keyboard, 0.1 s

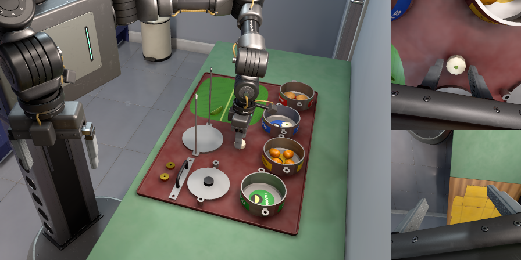R -243 506 510, 0 100 0, 100 0 2, 110. L 153 836 947, 0 100 0, -34 0 -94, 47. Base. Camera 867, 0 64 77, 100 -1 0

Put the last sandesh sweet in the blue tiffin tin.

L> f3 x1
